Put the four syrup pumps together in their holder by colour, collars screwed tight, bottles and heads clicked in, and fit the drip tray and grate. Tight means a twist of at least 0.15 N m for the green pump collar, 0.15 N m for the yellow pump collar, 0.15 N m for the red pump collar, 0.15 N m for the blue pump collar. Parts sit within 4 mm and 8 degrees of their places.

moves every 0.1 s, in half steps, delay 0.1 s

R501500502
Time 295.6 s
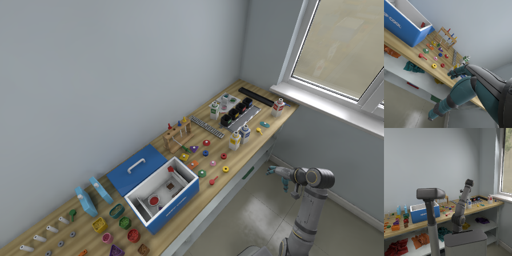C548 R580699342500600500449500586081t513490603i520589604m505590605e581715278

hold
Ri501500500
Rm501500500
Ri502500500m502500500
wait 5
R498498501
R498492501e500492500
R499482503e500482500
R501472502e500470500
R501462502e499460498
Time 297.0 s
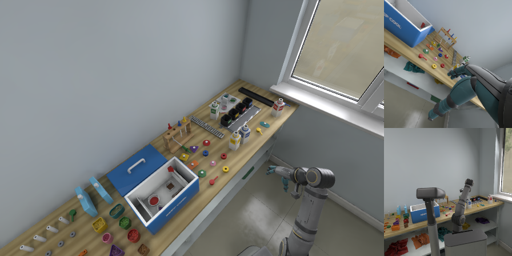C548 R580698342500600500449500586081t513490603i520589604m505590605e580714278

R501452502e501454502
R499444503e502452510
R501436502e505456528
R501440502e503454523
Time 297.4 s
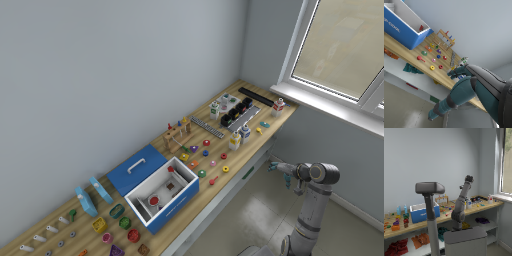C548 R580690342500600500449500586081t513490603i520589604m505590605e581706279

R501446502e502452510
R499450503e499448498
R499450503e499448496
R499448503e500448500
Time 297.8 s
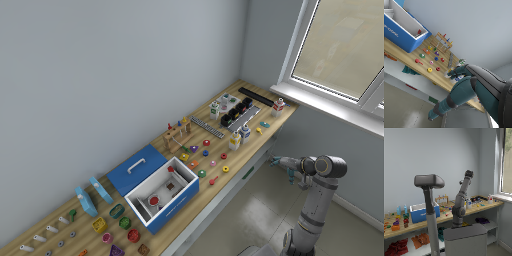C548 R580680342500600500449500586081t513490603i520589604m505590605e581698281

R500448500e501450502
R501448502e501450502
R501448502e501450502
R499450503e499448498
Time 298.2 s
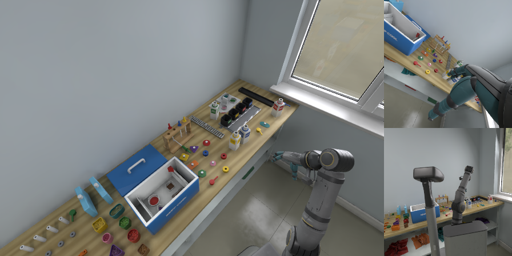C548 R580670342500600500448500586081t513490603i520589604m505590605e581689281

R499452503e499448496
R498448501e501450502
R501448502e500450500
R501448502e501450504
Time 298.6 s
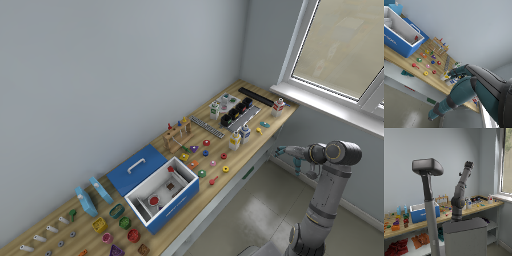C548 R580661342500600500448500586081t513490603i520589604m505590605e581680281

R501450502e500450500
R501452502e499448496
R499450503e499448496
R498448501e499448496
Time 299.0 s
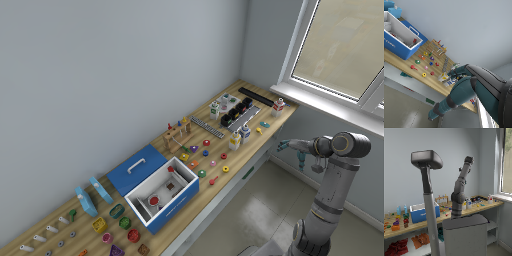C548 R580652342500600500448500586081t513490603i520589604m505590605e581671281

R499448503e499448498
R501448502e501448502
R501450502e499448498
R501450502e499448498
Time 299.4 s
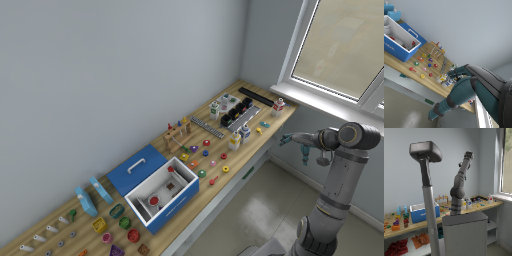C548 R580643342500600500449500586081t513490603i520589604m505590605e581662281

R499448503e500448500
R501446502e501448502
R501446502e501448502
R501452502e499446492
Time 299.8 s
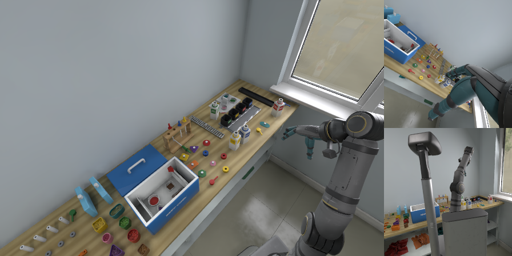C548 R580634342500600500449500586081t513490603i520589604m505590605e581653281

R499458503e497444477
R498468501e498450473
R498478501e500466483
R501488502e500486494
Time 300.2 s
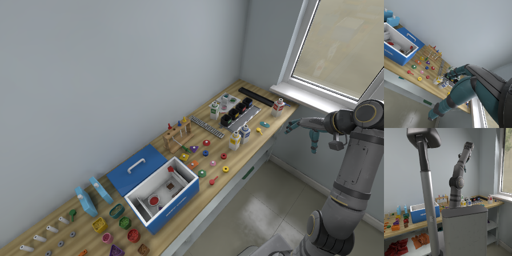C548 R580627342500600500448500586081t513490603i520589604m505590605e581643278

hold
hold
hold
hold
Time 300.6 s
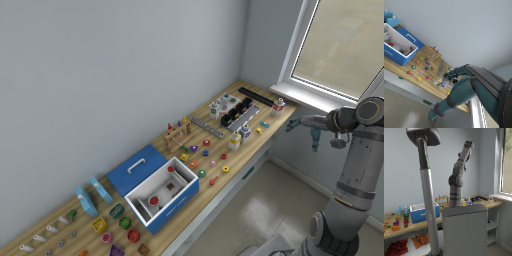C548 R580625342500600500448500586081t513490603i520589604m505590605e581641278

B501497501
B503492502
R501500504 B506487503
B509481504
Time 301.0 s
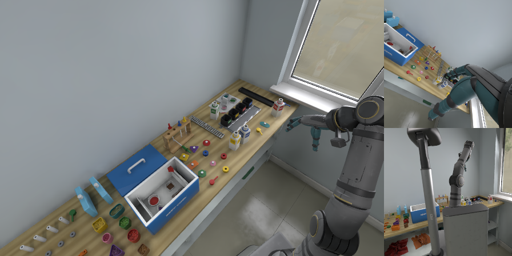C548 R581625343500600500448500586081t513490603i520589604m505590605e581641279

B511475505
B513469506
B516464507
B518459509
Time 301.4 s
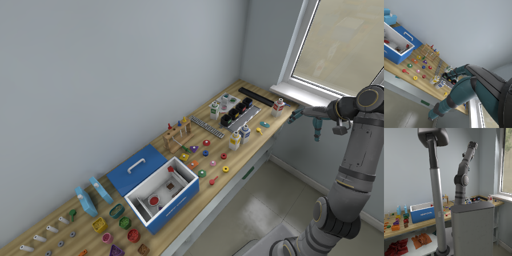C548 R587625354500600500447500585081t513490603i520589604m505590605e587641288

B520454510
B522450511
B524446511
B526443512
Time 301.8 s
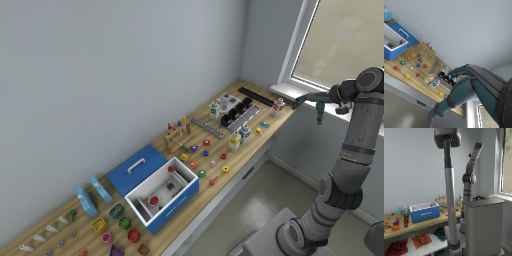C548 R597625372500600500444500583081t513490603i520589604m505590605e599641305

B527440513
B528438514
B529436514
B529434514
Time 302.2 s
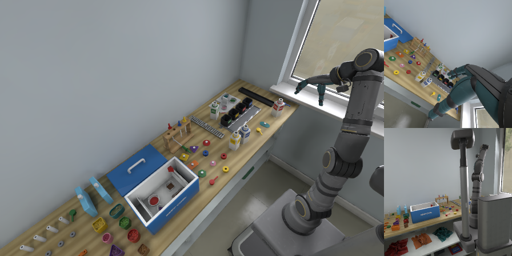C548 R608625396500600500441500581081t513490603i520589604m505590605e612641329

B530433514
B530433514
B530433515
B530433515
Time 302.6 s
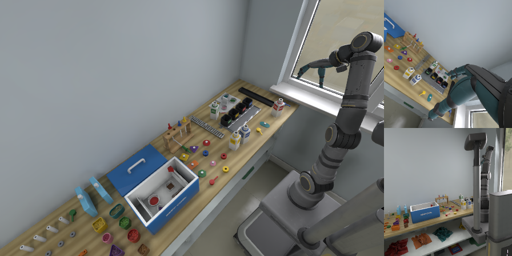C548 R620625423500600500438500578081t513490603i520589604m505590605e627641356

B530434514
B529436513
B527438513
B526441513
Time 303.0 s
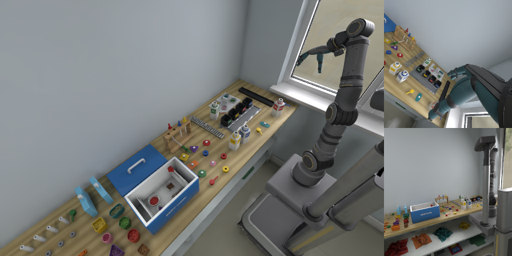C548 R630625450500600500434500575081t513490603i520589604m505590605e640641384

B525444512
B524448511
B522452510
B519456510
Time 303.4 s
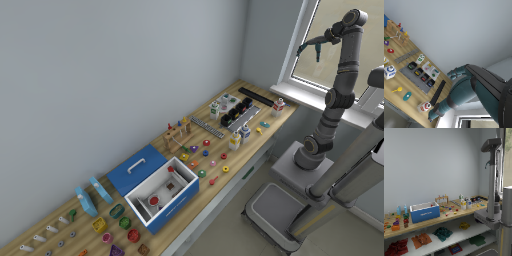C548 R638625473500600500432500573081t513490603i520589604m505590605e651641408

B517460509
B515465507
B513471506
B511477505
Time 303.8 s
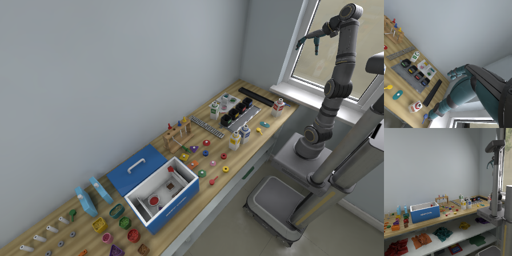C548 R643625489500600500430500571081t513490603i520589604m505590605e658641425

B508482504
B505488503
B502494501
hold
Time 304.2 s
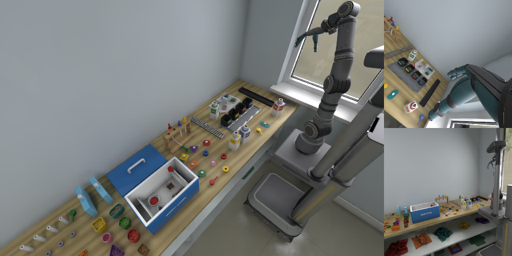C548 R645625496500600500429500571081t513490603i520589604m505590605e661641433

hold
hold
hold
R504500499i500499500
R519496477497508503500t500506501i500491501m500494500
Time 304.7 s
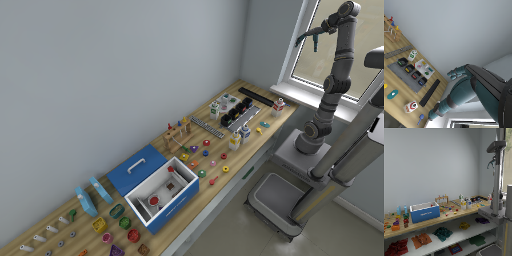C548 R645625496500600500429500571081t513490603i520589604m505590605e661641433

R531498459496514506500t500511501i500486501m500488500
R502520467493522509500t500511501i500486501m500488500
R456548492491524510500t500512500i500488500m500488500
R416566521492522507500t500512500i500489500m500488500
